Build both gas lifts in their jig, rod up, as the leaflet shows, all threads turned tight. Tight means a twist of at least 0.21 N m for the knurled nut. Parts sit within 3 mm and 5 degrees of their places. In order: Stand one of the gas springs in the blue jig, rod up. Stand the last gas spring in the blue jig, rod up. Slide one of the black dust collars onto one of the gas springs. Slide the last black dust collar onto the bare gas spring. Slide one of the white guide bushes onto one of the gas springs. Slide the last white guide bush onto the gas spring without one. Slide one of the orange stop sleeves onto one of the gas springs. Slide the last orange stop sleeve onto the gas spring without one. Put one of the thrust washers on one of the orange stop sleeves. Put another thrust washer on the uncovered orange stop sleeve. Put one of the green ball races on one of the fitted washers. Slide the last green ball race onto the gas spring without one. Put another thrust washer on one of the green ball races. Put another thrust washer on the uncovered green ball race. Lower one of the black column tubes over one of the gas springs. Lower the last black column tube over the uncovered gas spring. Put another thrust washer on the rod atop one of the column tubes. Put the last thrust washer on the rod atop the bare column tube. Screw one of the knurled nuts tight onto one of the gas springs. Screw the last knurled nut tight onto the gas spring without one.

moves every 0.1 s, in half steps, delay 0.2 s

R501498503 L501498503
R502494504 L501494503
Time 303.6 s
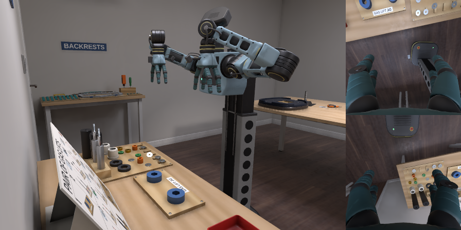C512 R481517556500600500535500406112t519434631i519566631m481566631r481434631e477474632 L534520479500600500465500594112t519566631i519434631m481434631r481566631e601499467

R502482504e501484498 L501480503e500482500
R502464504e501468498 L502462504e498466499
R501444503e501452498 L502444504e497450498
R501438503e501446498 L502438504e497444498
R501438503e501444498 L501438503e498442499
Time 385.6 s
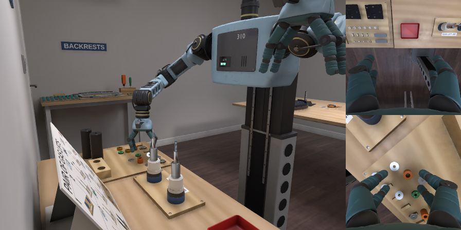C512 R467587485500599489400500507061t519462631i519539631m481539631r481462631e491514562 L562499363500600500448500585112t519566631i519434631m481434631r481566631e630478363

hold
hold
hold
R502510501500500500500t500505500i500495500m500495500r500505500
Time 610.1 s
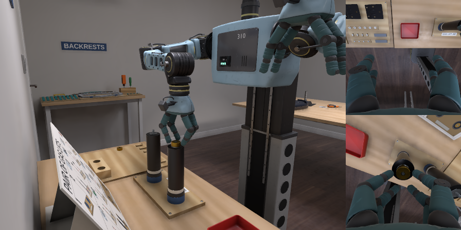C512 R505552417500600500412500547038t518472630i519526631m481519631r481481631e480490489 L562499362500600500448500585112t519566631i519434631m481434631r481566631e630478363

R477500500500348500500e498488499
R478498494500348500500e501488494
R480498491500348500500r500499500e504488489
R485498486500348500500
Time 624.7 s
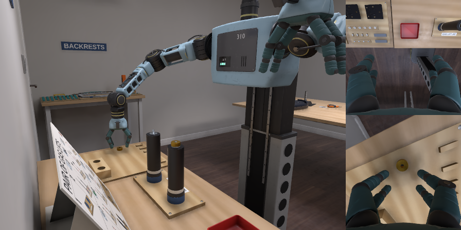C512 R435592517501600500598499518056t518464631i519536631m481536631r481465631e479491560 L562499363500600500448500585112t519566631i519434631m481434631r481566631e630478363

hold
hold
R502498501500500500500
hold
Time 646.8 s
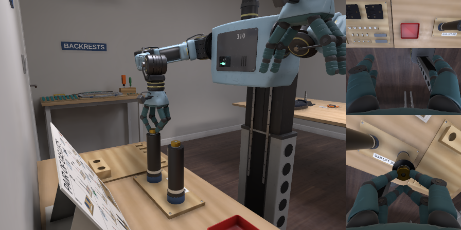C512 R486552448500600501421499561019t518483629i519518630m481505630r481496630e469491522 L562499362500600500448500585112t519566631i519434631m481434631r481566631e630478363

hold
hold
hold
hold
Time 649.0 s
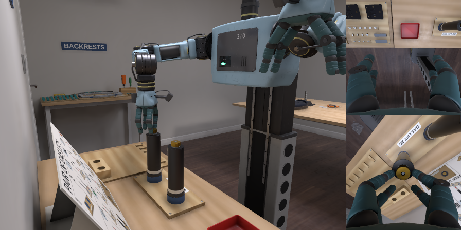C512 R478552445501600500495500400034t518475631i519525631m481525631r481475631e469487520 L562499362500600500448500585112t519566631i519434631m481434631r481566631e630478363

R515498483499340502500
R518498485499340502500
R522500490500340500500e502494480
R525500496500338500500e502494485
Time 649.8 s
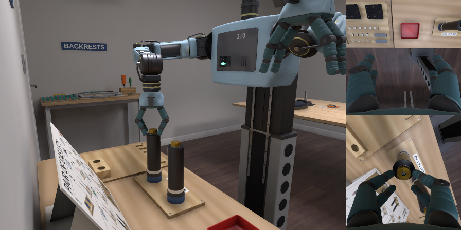C512 R484552440500600500599500514034t518475631i519525631m481525631r481475631e469484514 L562499362500600500448500585112t519566631i519434631m481434631r481566631e630478363

R517498522500340500500e497490512
R514500524500344500500e497492517
R510500522500364500500e497494517
R505500519500392500500e498496511
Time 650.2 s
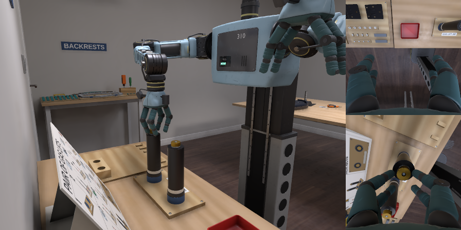C512 R487552442500600500562500579034t518475631i519525631m481525631r481475631e469483515 L562499362500600500448500585112t519566631i519434631m481434631r481566631e630478363

R504500514500430500500e499494506
hold
hold
hold
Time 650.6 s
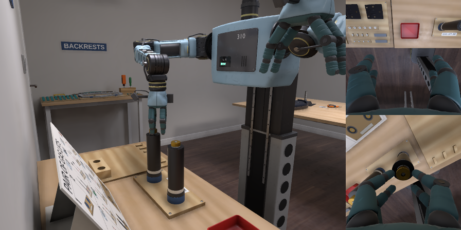C512 R488552444500600500501500600034t518475631i519525631m481525631r481475631e469482517 L562499362500600500448500585112t519566631i519434631m481434631r481566631e630478363

R501498503
hold
Rt500506500i500495500m500495500r500505500
R501500503
R501502503t500506500i500495500m500495500r500505500
Rt500506500i500495500m500495500r500505500
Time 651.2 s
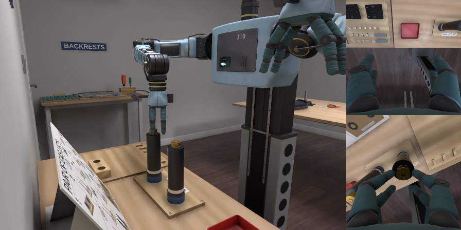C512 R488552445500600500495500600032t518476631i519524631m481524631r481476631e468481517 L562499362500600500448500585112t519566631i519434631m481434631r481566631e630478363

Rt500501500i500499500m500495500r500505500
Rm500495500r500505500
Rm500495500r500505500
Rm500495500r500505500
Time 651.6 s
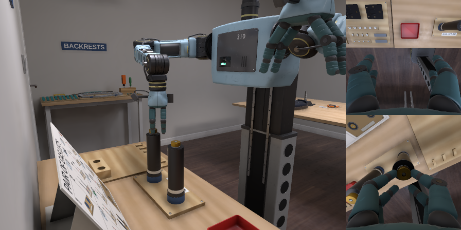C512 R488552445500600500495500600024t518481632i519521632m481518631r481482631e468481517 L562499362500600500448500585112t519566631i519434631m481434631r481566631e630478363

Rm500495500r500505500
Rm500495500r500505500
Rm500495500r500505500
Rm500495500r500505500
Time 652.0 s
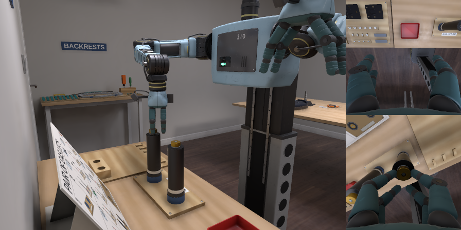C512 R488552445500600500495500600025t518480632i519522632m481512631r481488631e468481517 L562499362500600500448500585112t519566631i519434631m481434631r481566631e630478363

Rm500495500r500505500
Rt500509497i500487496m500491496r500510496
Rt500523490i500468485m500473482r500527482
Rt500533481i500454468m500461464r500539464
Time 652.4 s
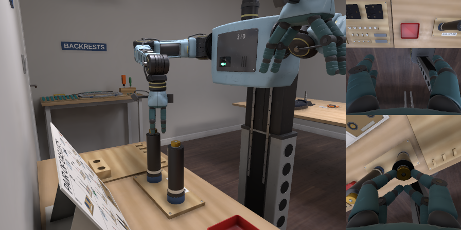C512 R488552445500600500495500600025t518480632i519522632m481507631r481493631e468481517 L562499362500600500448500585112t519566631i519434631m481434631r481566631e630478363

R502500501500512500500t500534479i500452463m500459460r500541460
R504498498500536500500i500452463
R502498492500572500500
R498498487500610500500
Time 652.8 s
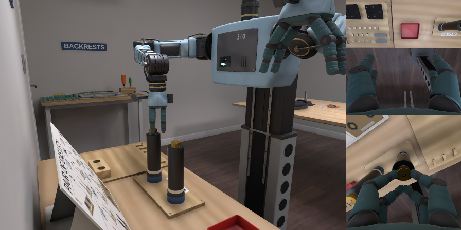C512 R488552445500600500496500600019t518484630i519519631m481505630r481496630e468482517 L562499362500600500448500585112t519566631i519434631m481434631r481566631e630478363

R491498483500636500500
R487498483500652500500e503508488
R483498485500658500500e503506488
R481498489500660500500e501502494
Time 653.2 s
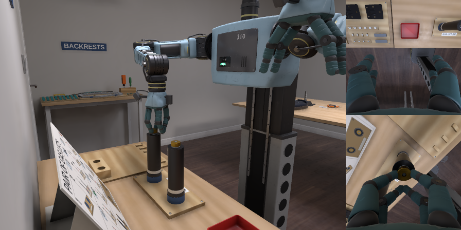C512 R488553443500600501535499594019t518484630i519519631m481504630r481496630e469483515 L562499362500600500448500585112t519566631i519434631m481434631r481566631e630478363

R478498494499660502500
R475498499499660502500
R476498505502660501500
R477498512500662500500e499508509
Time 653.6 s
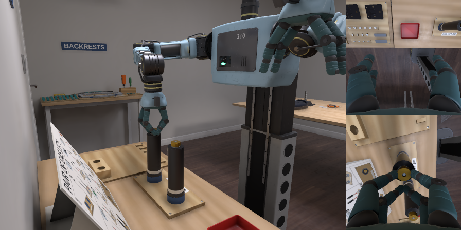C512 R484553440501600501597499525019t518484630i519519631m481504630r481496630e469484514 L562499362500600500448500585112t519566631i519434631m481434631r481566631e630478363

R479498516500662500500e498504515
R482498519500660500500e498502520
R487498522502660501500e497502524
R492498525502660501500e498506522
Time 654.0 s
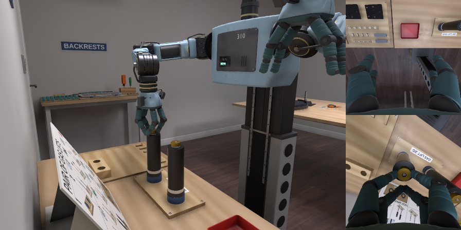C512 R481553441501600500580499441019t518484630i519519631m481504630r481496630e469485516 L562499362500600500448500585112t519566631i519434631m481434631r481566631e630478363

R497498528502662501500e498504527
R502498529501662498500
R507498527501660498500
R513498526501660498500
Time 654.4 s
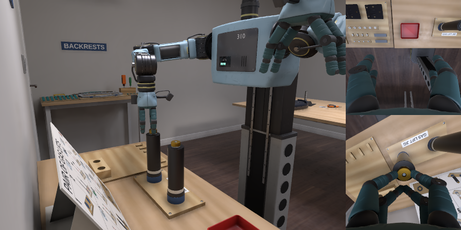C512 R479553444501600500506500400019t518484630i519519631m481504630r481496630e469486520 L562499362500600500448500585112t519566631i519434631m481434631r481566631e630478363

R517498522503660499500e501510514
R522498518501662498500e501508510
R525498513500662500500t501532481i499452462e501508505
R525498508500662500500e503514499
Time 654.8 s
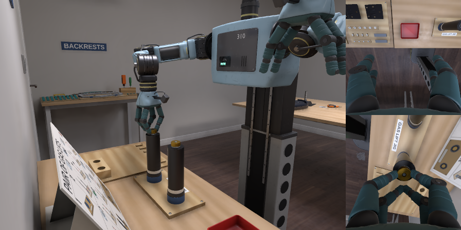C512 R480553448501600499427500432019t518484630i519519631m481504630r481496630e469488524 L562499362500600500448500585112t519566631i519434631m481434631r481566631e630478363

R527498502501660498500e502512492
R525498496501660498500
R523498493501648498500
R518498492500624500500
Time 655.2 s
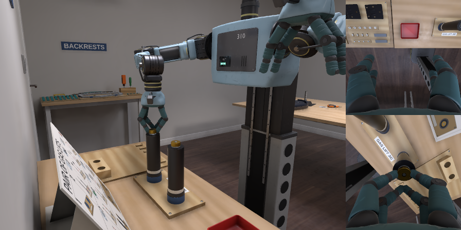C512 R484553449500600499401500514019t518484630i519519631m481504630r481496630e469490524 L562499362500600500448500585112t519566631i519434631m481434631r481566631e630478363

R513498494500590500500
hold
R504498500498524499500
hold
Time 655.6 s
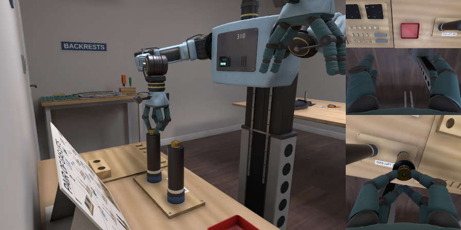C512 R487553448500600500435500576019t518484630i519519631m481504630r481496630e469492522 L562499362500600500448500585112t519566631i519434631m481434631r481566631e630478363

R501498503
R501498503500500500500
hold
hold
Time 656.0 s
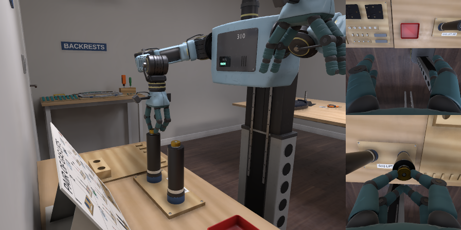C512 R487553447500600500443500582019t518484630i519519631m481504630r481496630e470493522 L562499362500600500448500585112t519566631i519434631m481434631r481566631e630478363

Rt500525487i499460474m500466473r500534473
R500496504498496499500t500509497i500484494m500487493r500513493
R497494505498476499500t500499500i500501500m500501500r500499500
R492494509498448499500t500497500i500503500m500503500r500497500
R487496511499408502500t500496500i500505500m500505500r500495500e497484510
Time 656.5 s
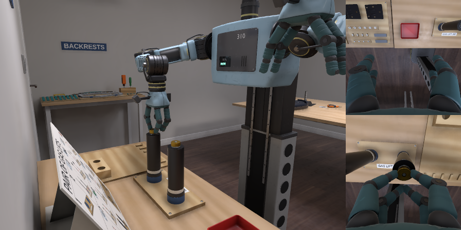C512 R487553447500600500443500582020t518484630i519519631m481505630r481495630e470493522 L562499362500600500448500585112t519566631i519434631m481434631r481566631e630478363

R483496513499376502500t500490500i500509500m500516500r500483500e496480511
R478498513499354502500t500489500m500516501e496478511
R476500509500344500500t500494501i500502500
R475500504500340500500t500502500i500497500m500507500r500494500
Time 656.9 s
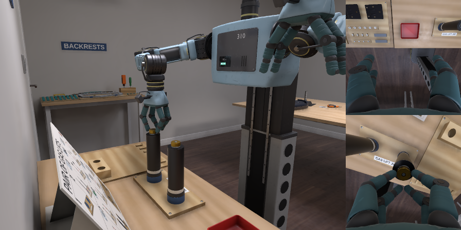C512 R485552448500600500415500552032t518477631i519525631m481512630r481488631e469491523 L562499362500600500448500585112t519566631i519434631m481434631r481566631e631478363

R476500497500340500500r500497500
R479498492498340499500m500502500e499490490
R480498486498340499500e498486487
R484498484498340499500e499486483
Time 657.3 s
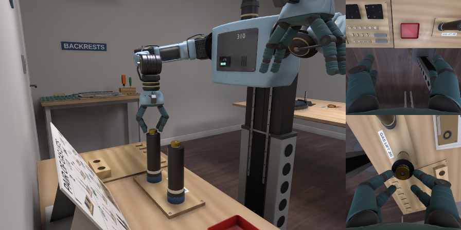C512 R482552449500600500405500470037t518474631i519527631m481524631r481476631e469489524 L562499362500600500448500585112t519566631i519434631m481434631r481566631e630478363

R488500481499340502500e500488477
R494500478499338502500e501494475
R500498477499338502500e501492475
R506498478500338500500e502496473
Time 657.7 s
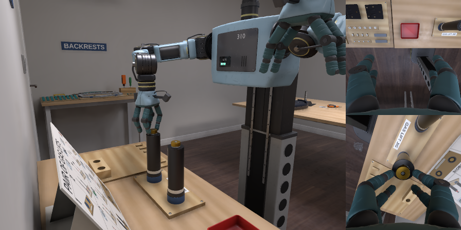C512 R479552446501600500462500407035t518475631i519525631m481525631r481475631e469487522 L562499362500600500448500585112t519566631i519434631m481434631r481566631e630478363

R511498481500340500500e502492473
R516500484498340499500e502490478
R520500486497340501500
R522498490497340501500
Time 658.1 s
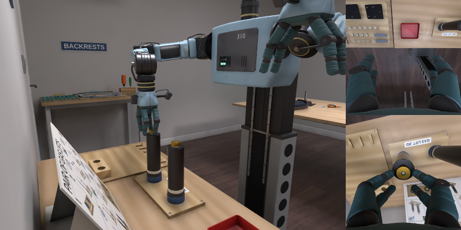C512 R479552442501600500548500412035t518475631i519525631m481525631r481475631e469486517 L562499362500600500448500585112t519566631i519434631m481434631r481566631e630478363

R525498494497340501500
R525498501499340502500
R526500506500338500500e499490497
R525500513500338500500
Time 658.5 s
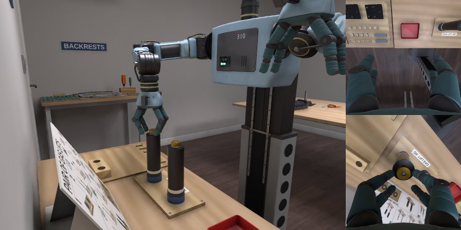C512 R482552440501600500598499481035t518475631i519525631m481525631r481475631e469485515 L562499362500600500448500585112t519566631i519434631m481434631r481566631e630478363

R522498518500340500500
R517498522498340499500
R514498524498344499500e497492517
R508500521498364499500e497492517
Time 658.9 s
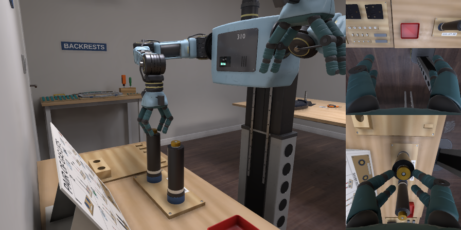C512 R486552441501600500583499555035t518475631i519525631m481525631r481475631e469483514 L562499362500600500448500585112t519566631i519434631m481434631r481566631e630478363

R505500519499392502500e498492511
R502500513500432500500e499492506
R502498508500464500500e499496506
hold
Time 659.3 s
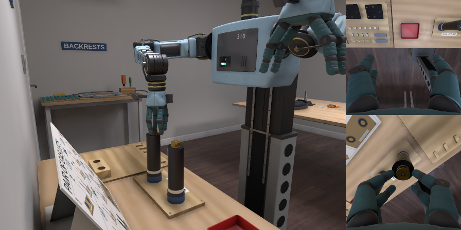C512 R488552444501600500511500599035t518475631i519525631m481525631r481475631e469482517 L562499362500600500448500585112t519566631i519434631m481434631r481566631e630478363

hold
hold
R501500503
Rt500504500i500495500m500495500r500504500
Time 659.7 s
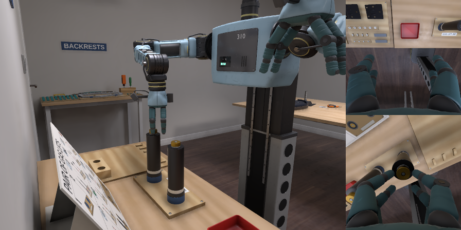C512 R488552445501600500495500600035t518475631i519525631m481525631r481475631e468482518 L562499362500600500448500585112t519566631i519434631m481434631r481566631e630478363

R501502503
R501504503t500504500i500494500m500495500r500504500
Rt500504500i500494500m500495500r500504500
Rt500504500i500499500m500495500r500504500
Rt500499500m500495500r500504500
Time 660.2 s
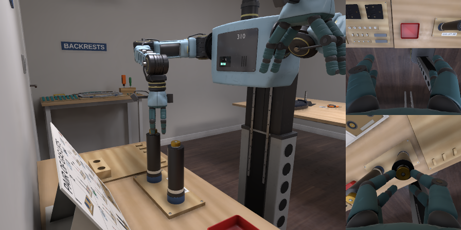C512 R488552445501600500495500600027t518478631i519521631m481521631r481479631e468482517 L562499362500600500448500585112t519566631i519434631m481434631r481566631e630478363

Rm500495500r500504500
Rm500495500r500504500
Rm500495500r500504500
Rm500495500r500504500
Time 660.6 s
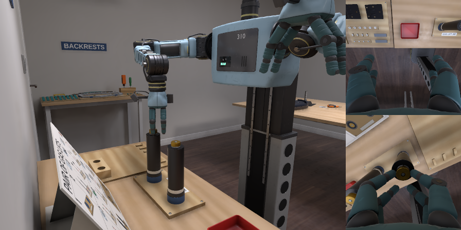C512 R488553445501600500495500600027t518478631i519521632m481514631r481484631e468482517 L562499362500600500448500585112t519566631i519434631m481434631r481566631e630478363

Rm500495500r500504500
Rm500495500r500504500
Rm500495500r500499500
Rt500507498i500488496m500491495r500508496
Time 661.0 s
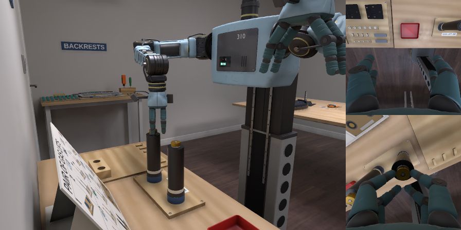C512 R488553445501600500495500600027t518478631i519521632m481509631r481488631e468482517 L562499362500600500448500585112t519566631i519434631m481434631r481566631e630478363

Rt500520492i500469485m500474483r500527484
Rt500531484i500455470m500463467r500540469
R501498498500512500500t500533481i500453464m500462463r500540464
R501498494500536500500r500540465
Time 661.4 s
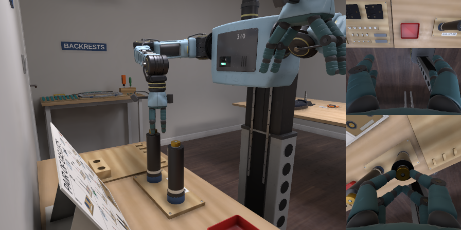C512 R488553445501600500495500600022t518480630i519518631m481503629r481492629e468482517 L562499362500600500448500585112t519566631i519434631m481434631r481566631e630478363

R502496489500572500500t500527486i500459471m500466471r500535472
R497496485499608502500t501522491i500465480m500472480r500529481
R492498482499636502500t501517494i500471485m500477485r500524486e503506483
R485498482499652502500t501521491i500466480m500473480r500528481e503504483
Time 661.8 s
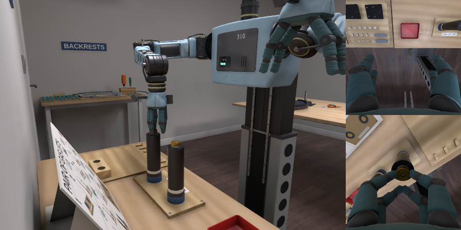C512 R488553444501600501518499598020t518481629i519518631m481502629r481493629e469483516 L562499362500600500448500585112t519566631i519434631m481434631r481566631e630478363

R482498487500658500500t500525488i500462476m500469475r500532476e503506488
R478498490500660500500t500528486i500458472m500466471r500536472e501506494
R477498496500660500500t500530484i500455467m500463466r500538467e501508498
R474498501502660501500t500531482i500454464m500462463r500540464e500504504
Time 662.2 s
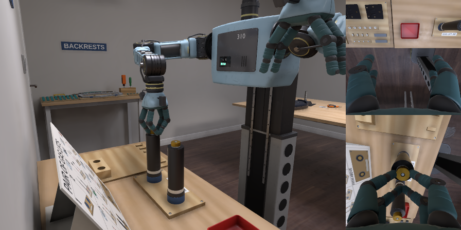C512 R486553441501600500577499563020t519481630i519517631m481503629r481493629e469484514 L562499362500600500448500585112t519566631i519434631m481434631r481566631e630478363

R474498508502660501500
R476498514502660501500
R480498518502662501500
R483498520500662500500e499508518
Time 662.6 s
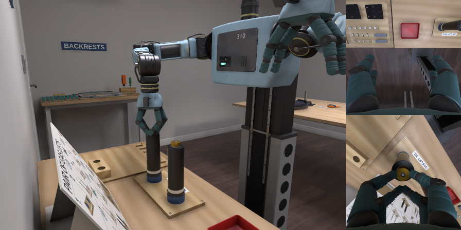C512 R482553440501600500596499470020t518482629i519517631m481503629r481494629e469485515 L562499362500600500448500585112t519566631i519434631m481434631r481566631e630478363

R487498525500660500500e497502524
R493498528502660501500
R499498530502660501500
R504498528503660499500
